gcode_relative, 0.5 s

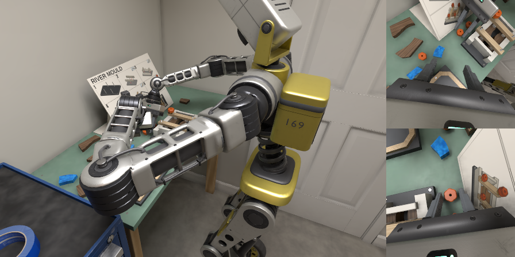R 520 -1 27, -5 54 -84, 100 8 0, 39. L 427 156 135, 38 -45 -81, -77 -64 0, 65. Base. Camera -71 671 614, 39 -74 -55, -88 -48 2

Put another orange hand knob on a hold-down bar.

T1 G91 G1 X-0.2 Y0.0 Z-8.0
